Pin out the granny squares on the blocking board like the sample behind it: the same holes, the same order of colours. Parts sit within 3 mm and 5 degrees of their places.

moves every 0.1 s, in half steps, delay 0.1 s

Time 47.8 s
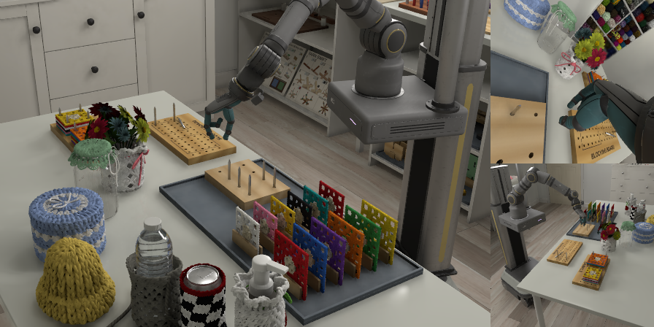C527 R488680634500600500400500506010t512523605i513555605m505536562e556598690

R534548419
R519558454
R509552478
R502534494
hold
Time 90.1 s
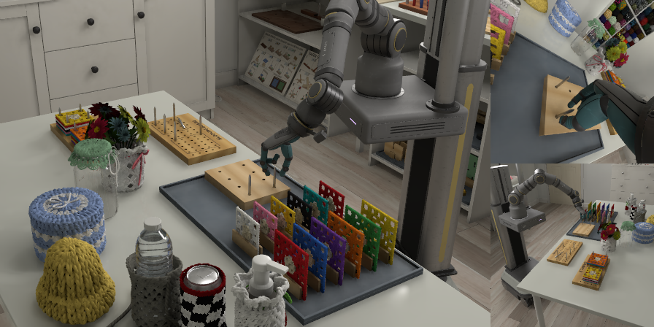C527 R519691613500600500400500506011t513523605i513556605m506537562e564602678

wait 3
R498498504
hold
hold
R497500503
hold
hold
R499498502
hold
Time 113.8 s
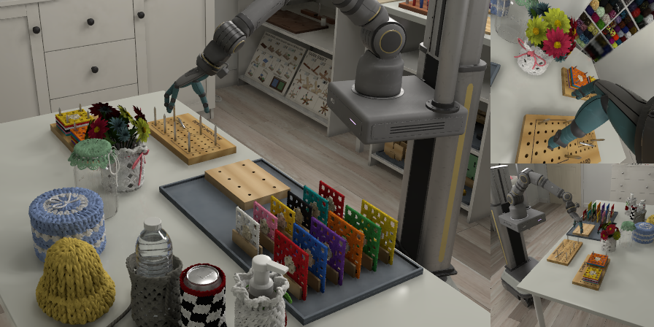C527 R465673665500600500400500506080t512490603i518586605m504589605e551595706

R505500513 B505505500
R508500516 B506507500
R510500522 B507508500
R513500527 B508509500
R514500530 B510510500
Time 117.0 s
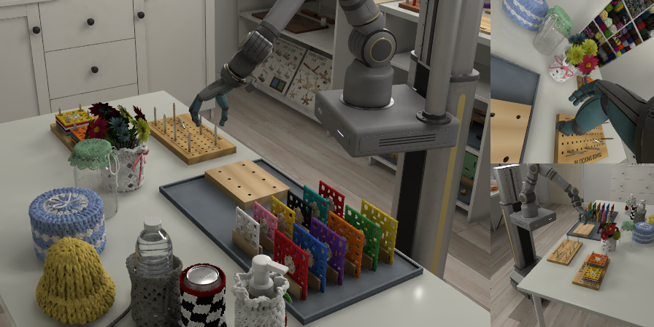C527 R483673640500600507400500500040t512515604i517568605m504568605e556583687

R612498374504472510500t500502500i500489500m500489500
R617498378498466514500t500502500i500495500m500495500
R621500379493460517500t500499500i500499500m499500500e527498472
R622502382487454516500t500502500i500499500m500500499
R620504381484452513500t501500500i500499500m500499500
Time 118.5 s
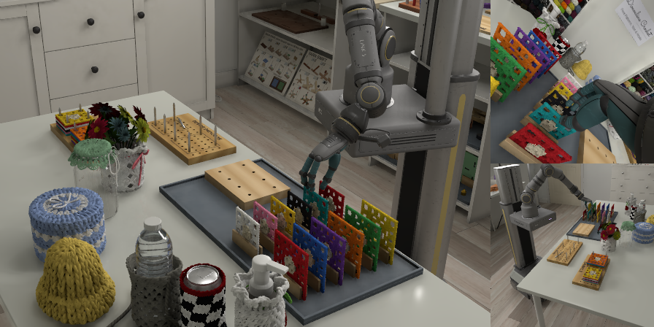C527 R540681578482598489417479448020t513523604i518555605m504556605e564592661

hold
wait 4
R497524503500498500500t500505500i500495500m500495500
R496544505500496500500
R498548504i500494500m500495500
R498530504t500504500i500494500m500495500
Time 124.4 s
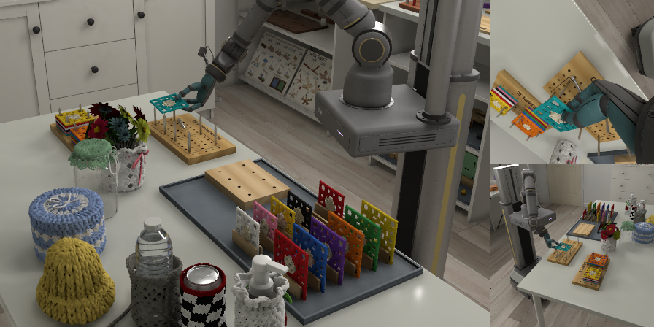C527 R455686709416511447509599506002t513529605i517543606m504545604e539594709

hold
R500510500486498503500
R499518502474496506500
R500526504474498506500
R501526503
R500528500
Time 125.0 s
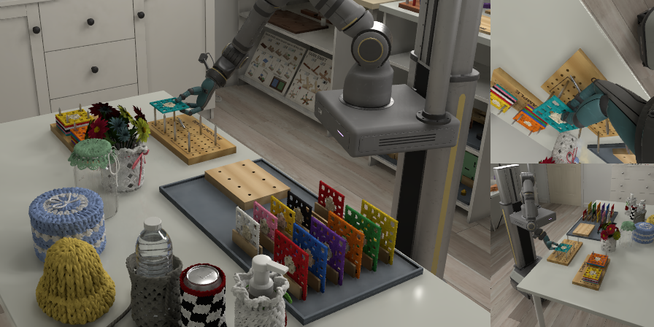C527 R455689710417502445507600494002t513529605i517543606m504545604e536598713

R500528500501500498500
R500526500507500488500
R498522499515500476500
R499518497522498464500
R497512497527500457500
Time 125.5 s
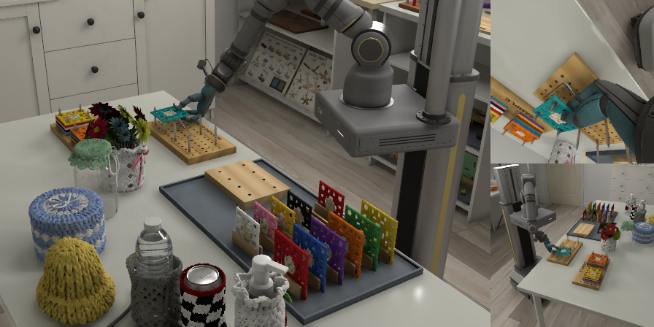C527 R455695709417511445515599498002t513529605i517543606m504545604e534601713

R494508498529500456500
R492504499528500460500
R494502500521500472500
hold
R500500500504502495500
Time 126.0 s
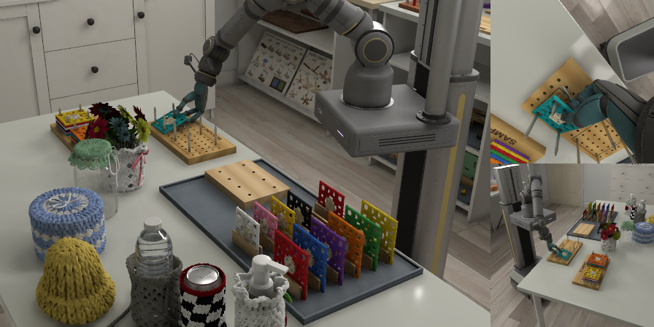C527 R455697709425543449541590515002t513529605i517543606m504545604e533601702

hold
hold
R499498502501500498500t502508498i500499499
Rt501503499m500499500
R498496499503500493500t500499500i500501500m500501500
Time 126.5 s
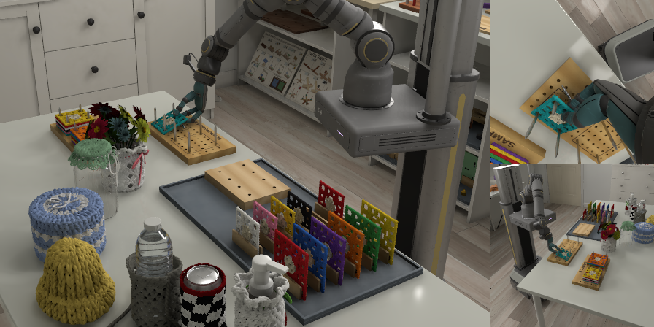C527 R455697709425544450542589516003t513529605i517543606m504545605e533601700

R496496498507500488500t500499500
R493494495512500481500t500499500i500503501m500503500
R493494497517500475500t500499500i500504501m500503500
R494494498520500469500t501496499i500507500m500505500
R498498499523500466500t500493500i500515500m500508501
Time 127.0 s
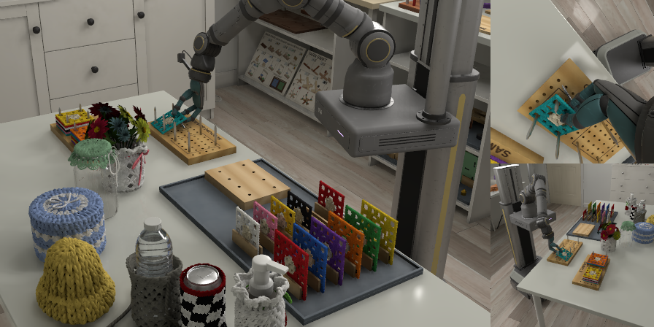C527 R454697709432557454553582523008t512526605i517545606m503548604e532602696

R505500504524500464500t500495500i500515500
R510502507526500465500t500499500i500507499
R515502511532494466500
R514504508537486468500
R509504504530488476500t500501500i501500500
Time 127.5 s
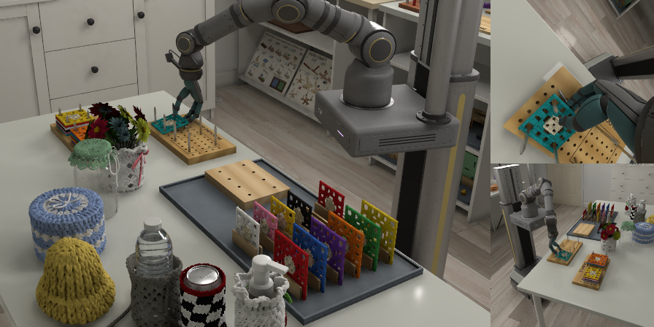C527 R456698710450580467570560538020t513522605i517555605m503556605e528609688

R502506501516492487500
R494508498
R490506493i501502501
hold
R497500497i500505502
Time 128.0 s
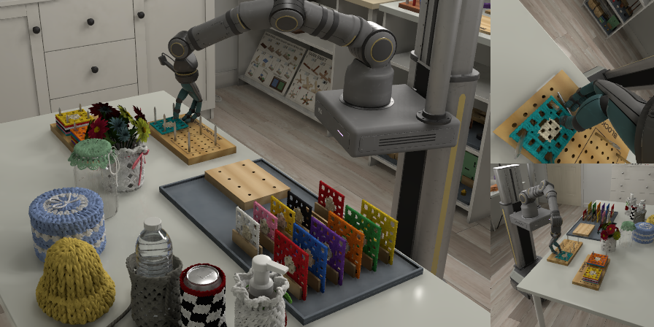C527 R456699710458587473573550547018t513523605i518552604m503556605e527614685

R508482506i500506502
R522458509i500507501
R529418493500496500500
R535390463502490501500i500500499
R543396414507470505500i499498500
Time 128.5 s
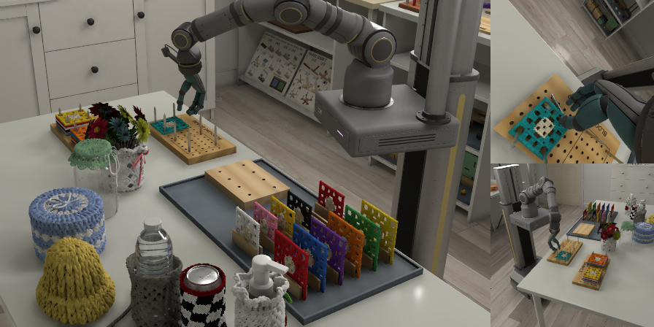C527 R460687709458587473572550549021t513523605i518558605m503556605e532606683

R551424374514448508500
R553456353521424511500
R552476352525410513500
R549486358527404514500
R546490361529402514500
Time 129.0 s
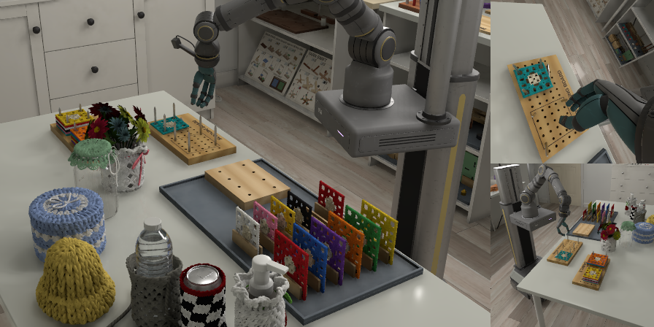C527 R471677680468588466532544584020t513523605i517556606m503556605e552591671

R545492363531404513500
R543492362533406510500
R541492361534408508500
R541492361533408505500
R541490361533410505500
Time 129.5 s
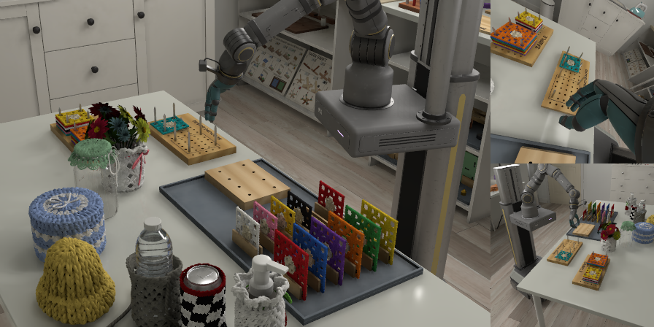C527 R480675653483594470471524592020t513523605i517556606m503556605e564588665

R541490361531410504500
R540492359528408505500
R541492361526406505500
R541492361523402508500
R543492362520400509500
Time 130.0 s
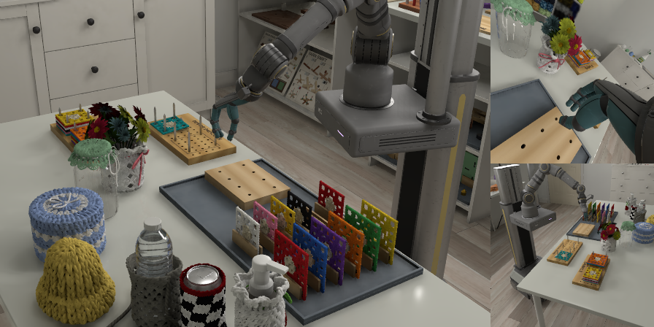C527 R491673621496599486413503549020t513523605i517556606m503556605e573590659

R545492363519398512500
R548492362515396515500
R553492355513394521500
R557492346510398524500
R560496338502416525500
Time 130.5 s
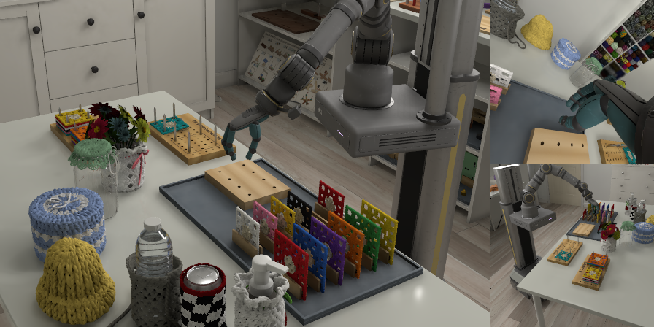C527 R500672593492600494402491481020t513523605i517556606m503556605e574591657

R557502340498436521500
R551522359496462516500
R539540386
R523552430
R510550467
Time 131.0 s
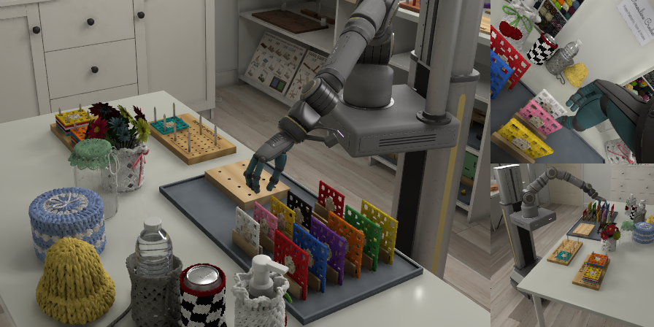C527 R511676563482598490417480447020t513523605i517556606m503556605e575602647

R501534492
hold
R499504502498500499500
hold
hold
hold
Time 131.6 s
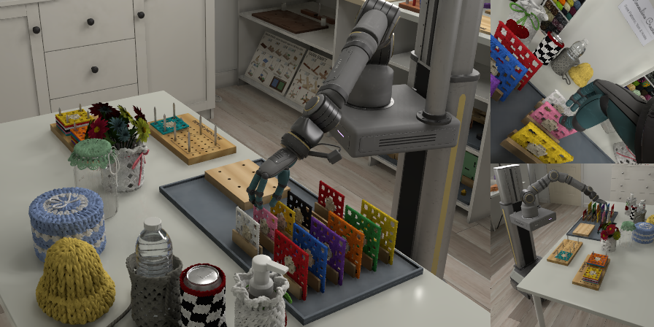C527 R512682560483598489417480448020t513523605i517556606m503556605e576608643

hold
R497498503
hold
hold
R498498504
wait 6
R499480502
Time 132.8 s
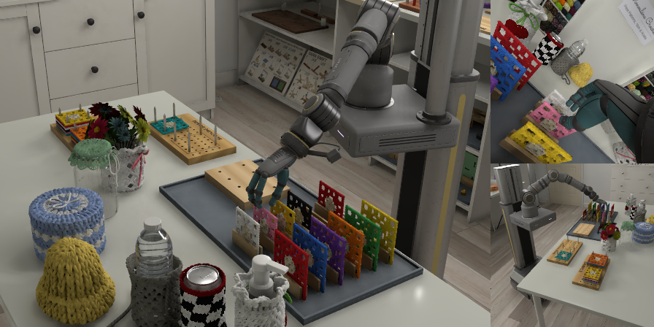C527 R512681561483598489417480448020t513523605i517556606m503556605e576607643

R499464502
R499464502
hold
hold
hold
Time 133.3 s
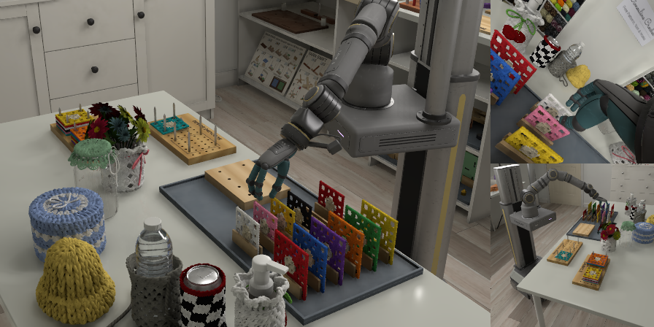C527 R512677561483598489417480448020t513523605i517556606m503556605e575605645

hold
Rt500494501i501508500m500504500
Rt500476501i501527498m500518500
Rt499460494i500539492m500538495
Rt499457487i500542486m500543490
Rt500467484i500528487m500535487
Rt500482488i500517490
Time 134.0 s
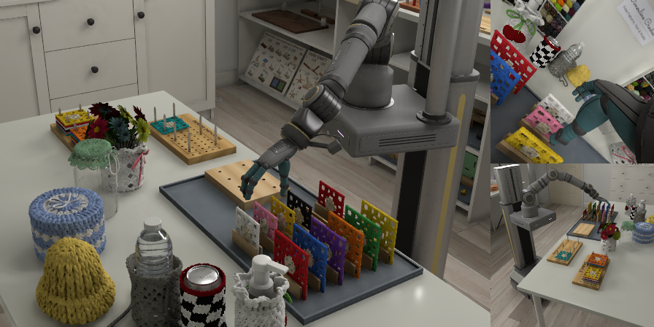C527 R512677561483598489417480448080t512481599i518599597m503596600e575605645

Rt501493494i500507495m500510493
Rt501497497
R496498505t500502501i500496503m500497503
R488498523t500508506i500490508m500490508
R478498547501504498500t500511508i500488509m500488509
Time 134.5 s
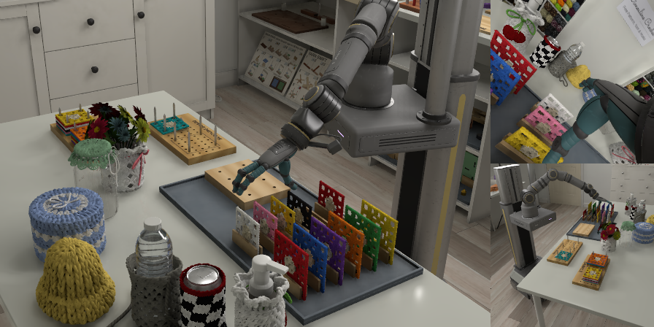C527 R512677561483598489417480448080t513470591i518608592m503608593e575604645

R460498583502516494500t500510507i500487509m500488508
R446496612505530489500i500493504m500494503
R436496636510548482500t500504503i500495503m500496503
R433494648512562477500t500504502m500498501
R436494657515570476500t500499500i500497502
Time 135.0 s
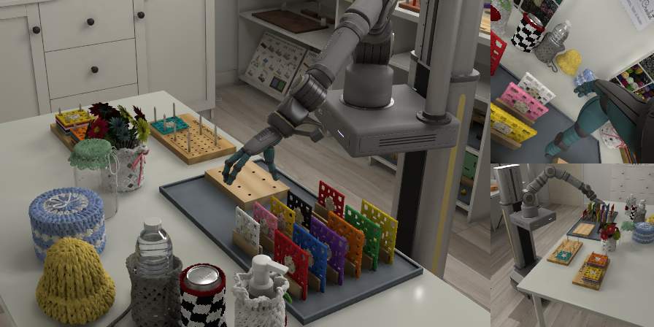C527 R502676581488599495408487464080t513482600i518594602m503595603e573597652

R444494663516572478500t500500499i500495502m500497501
R453494671513566484500t500498499i500499500m500499500
R463494675511560489500t500503501i500501499
R470496683506552496500m500501500
R474498684504548502500
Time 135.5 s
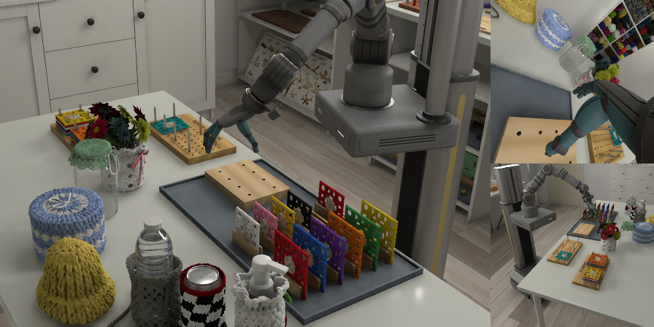C527 R492675613501600505400500507080t513483600i518591603m503593603e570591658

R474500684500544504500
R469502682499542508500
R456504675497544507500
R443506665498548506500
R423508650497554501500
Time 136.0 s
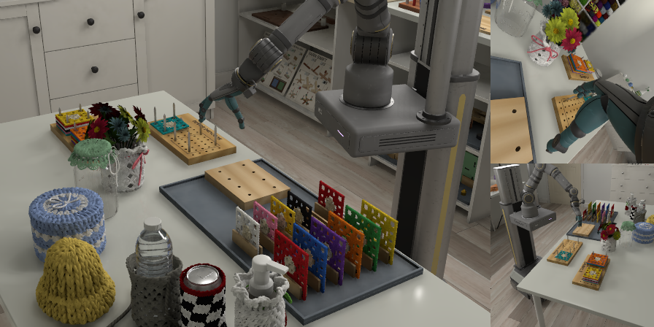C527 R486675652499600505408498539080t513486601i518593602m503594603e571585667

R406510640499560497500
R391510630502562494500
R382512626503560493500
R381514621503550493500
R391518619502538494500
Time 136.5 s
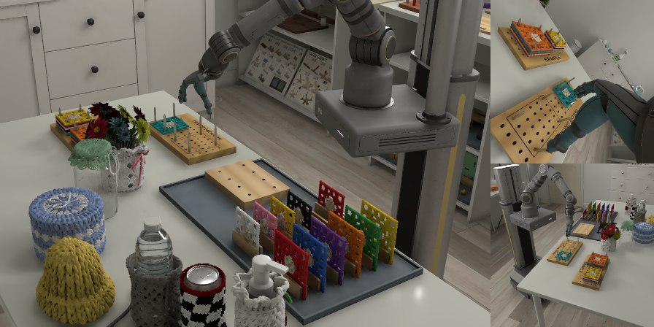C527 R466677682503600505433499574080t513486601i518593602m503594603e553593667

R412526610502524496500
R438532595
R465536563
R483534534
R493524512
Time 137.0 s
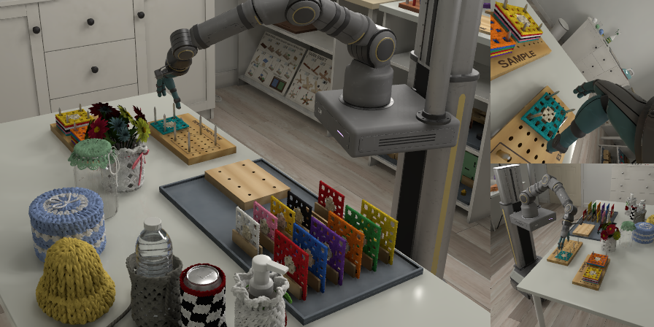C527 R449683703508600504448500585080t513486601i518593602m503594603e534607675

hold
R500504500
hold
hold
hold
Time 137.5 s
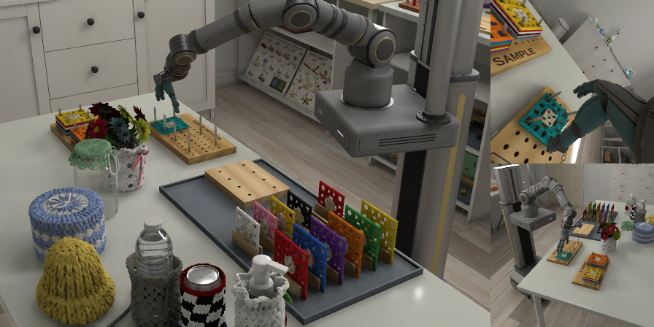C527 R448687705507600505448500585080t513486601i518593602m503594603e533609675

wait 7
R500520500
R500540500499500502500
R502562501
R502568501499500502500
R502562501
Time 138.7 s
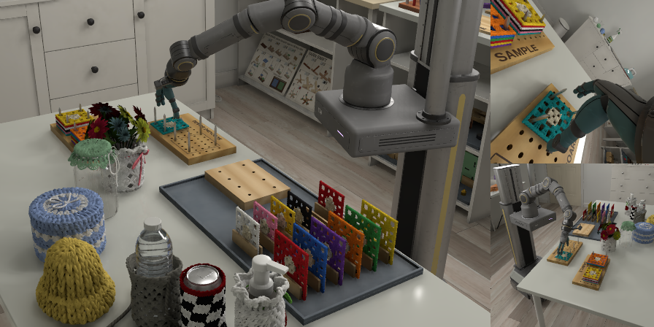C527 R448692705507600504448500585080t513486601i518593602m503594603e532612674

R500548500
R500528500
hold
hold
hold
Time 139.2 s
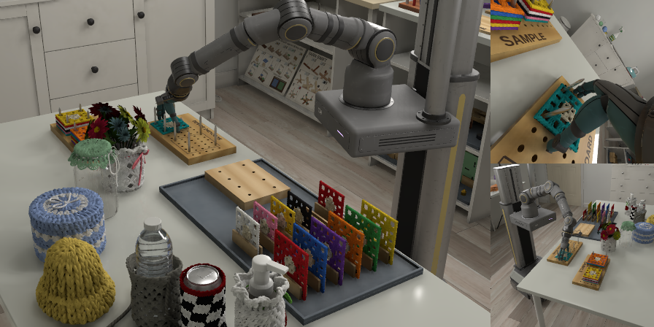C527 R448701704506600504448500585080t513486601i518593602m503594603e530617673

Rt500501501i500498501m500497501
Rt500507503i500493503m500491502
Ri500497501m500497500
Rt500504501m500499500
Rt500505501i500498501m500499501
Rt500504501
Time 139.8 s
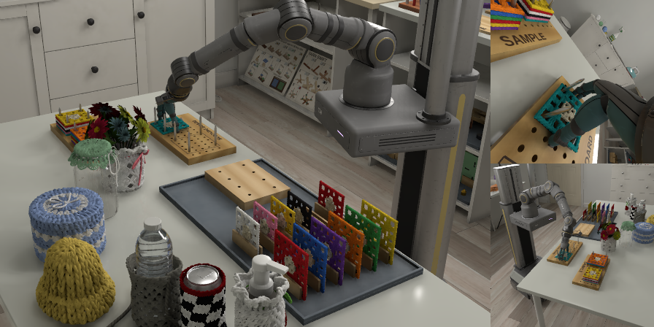C527 R448701705506600504448499585080t513492603i518589604m503589604e530617673

Rt500497500i500502500m500496501
Rt500505501m500499500
Rt500509502i500499500m500498500
Rt500512502i500497501m500498501
Rt500509501m500496501
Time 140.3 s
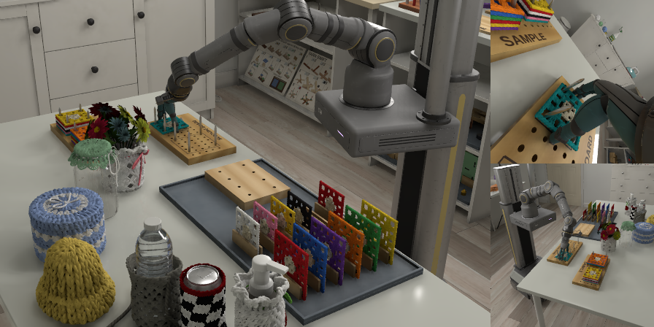C527 R448701704506600504448499585080t513495605i518589604m503588605e530617673

hold
R499502502t500507501i500497501
hold
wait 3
R500498500
R500496500
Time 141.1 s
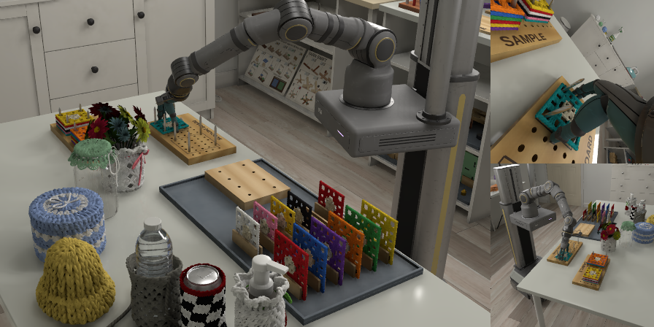C527 R448701704506600504448499585080t512496604i518589604m503588605e530617673

R500490500
R500488500
R500490500
hold
hold
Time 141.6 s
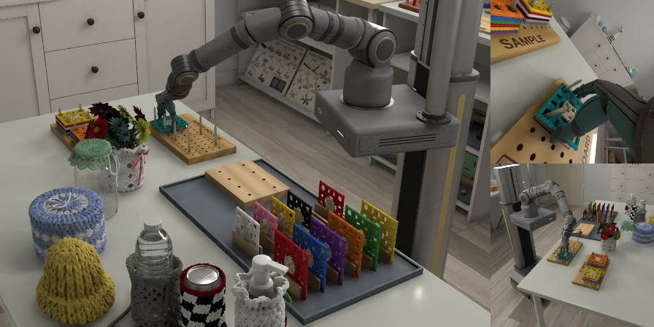C527 R448700704506600504448499585080t513496605i518589604m503588605e530616673

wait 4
R502496501498500506500
R503494499496498509500
R504492500495498513500
R503490499497496512500
R502480501498498510500
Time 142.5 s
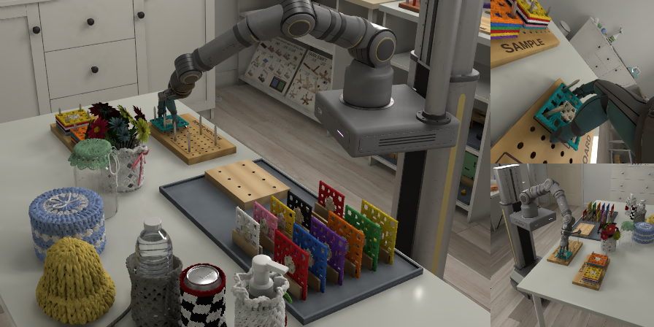C527 R448699704500600502447498585080t513496605i518589604m503588605e532613672

R500470500
R500460500
R500458500
R500456500
R498454504
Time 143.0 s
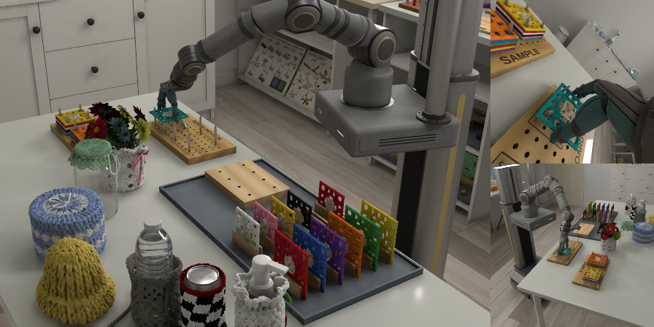C527 R448691704497600502446497584080t513496605i518589604m503588605e535608672

R493450517
R484450537
R473462564
R461480588
R454492602t501507501i499498500
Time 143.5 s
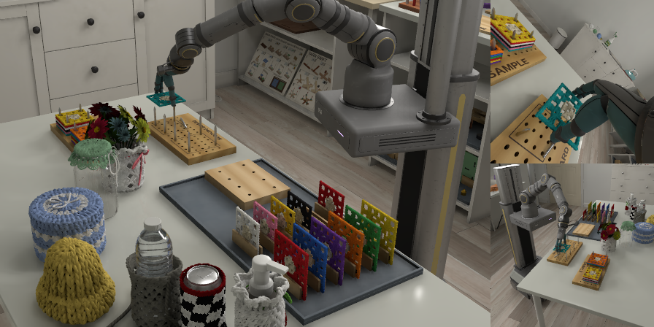C527 R445683711497600502446497584080t513496605i518589604m503588605e535605676

R453500606
R455508607500500500500
R457520601
R466550581
R476578557
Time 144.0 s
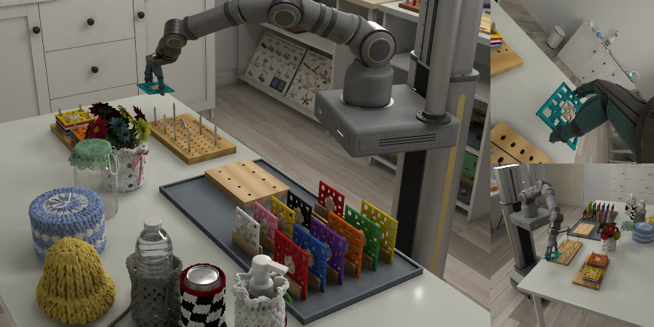C527 R435685734498600502446498584080t514496605i517589604m503588605e525616693

R486598529
R495602513
R498584504t499506501i501497501m500495500
R500560500
R500532500
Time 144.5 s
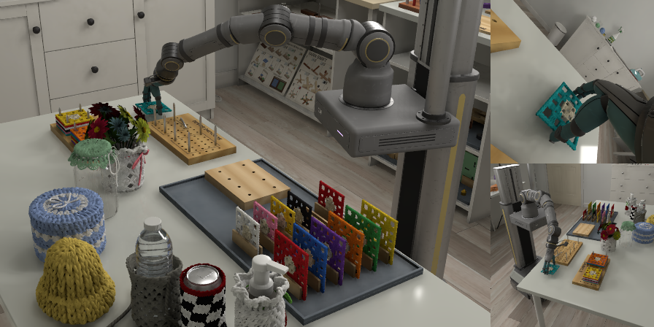C527 R433703738498600502446498584080t513496605i518589604m503588605e521627696

hold
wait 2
Rt499506501i500498501m500497501
Rt500502500i500499500m500499500
Rt500499500i500501500m500501500
Rt500498500i500502499m500501500
